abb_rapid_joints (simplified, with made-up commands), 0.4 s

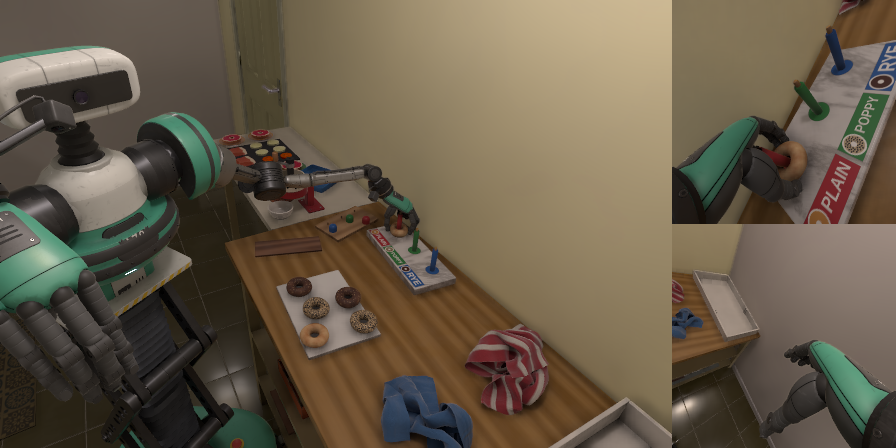R joints -5 132 36 100 117 -71 33, 447 -263 537, 0 0 -100, 100 0 0, 96, tips 15 -12 123, 21 106 124, 4 106 125, -13 107 122, -28 104 102. L joints 3 51 34 53 58 -56 -33, 348 749 45, 0 2 -100, -93 -37 -1, 57, tips 15 -9 125, 24 -82 126, 7 -81 125, -10 -41 59, -22 -40 54. Torso joints 372. Base. Camera 785 -367 841, -44 71 -55, 85 53 0
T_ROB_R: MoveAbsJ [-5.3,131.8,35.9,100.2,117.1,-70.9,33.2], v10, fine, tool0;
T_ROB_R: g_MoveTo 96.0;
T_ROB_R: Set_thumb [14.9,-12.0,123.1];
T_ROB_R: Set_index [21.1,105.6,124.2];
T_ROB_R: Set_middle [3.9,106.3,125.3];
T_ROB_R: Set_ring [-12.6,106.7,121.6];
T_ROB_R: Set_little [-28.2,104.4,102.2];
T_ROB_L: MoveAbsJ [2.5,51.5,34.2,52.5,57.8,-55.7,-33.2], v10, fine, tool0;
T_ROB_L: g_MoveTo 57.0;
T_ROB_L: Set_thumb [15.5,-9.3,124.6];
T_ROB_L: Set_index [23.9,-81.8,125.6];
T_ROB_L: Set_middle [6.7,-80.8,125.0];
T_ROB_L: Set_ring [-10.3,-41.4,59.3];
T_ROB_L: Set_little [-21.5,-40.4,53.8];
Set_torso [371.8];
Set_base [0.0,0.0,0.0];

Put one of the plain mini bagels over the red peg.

T_ROB_R: MoveAbsJ [-5.2,131.7,35.8,100.3,117.1,-71.0,33.2], v10, fine, tool0;
T_ROB_L: MoveAbsJ [0.9,52.9,35.4,56.2,57.3,-58.8,-30.1], v60, fine, tool0;
T_ROB_L: g_MoveTo 60.3;
T_ROB_L: Set_thumb [15.5,-7.0,124.6];
T_ROB_L: Set_index [23.7,-83.8,125.6];
T_ROB_L: Set_middle [6.7,-83.1,125.2];
T_ROB_L: Set_ring [-10.6,-41.7,59.1];
T_ROB_L: Set_little [-21.0,-40.2,54.0];
